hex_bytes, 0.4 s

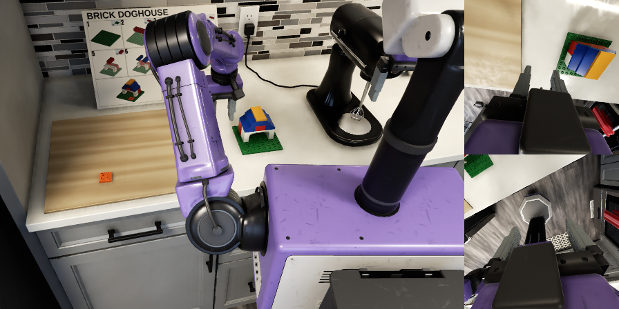R 392 469 701, 0 100 0, 100 0 4, 94. L 15 678 862, 0 100 0, 97 0 24, 42. Base. Camera 795, 5 69 72, 100 -7 0

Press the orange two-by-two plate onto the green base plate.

8008008008008008000006CC35888E81080D81B8E2800800800
